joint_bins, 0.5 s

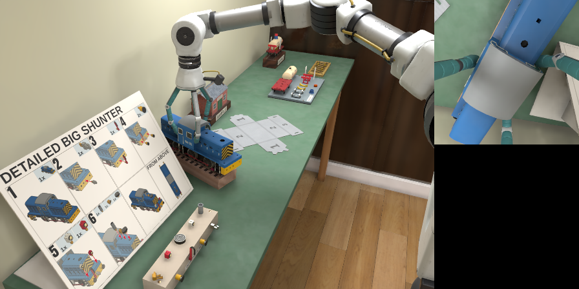R joints 112 39 -124 63 -67 78 124, 672 -284 125, -1 0 -100, 27 96 0, 75, tips 0 -45 199, 37 22 200, -37 22 199. Torso joints 314. Base. Camera 161 569 676, 39 -77 -51, -89 -45 1

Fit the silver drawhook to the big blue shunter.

126 129 128 128 128 125 127 89 128 111 132 150 140 136 107 140 136 128 128 128 128
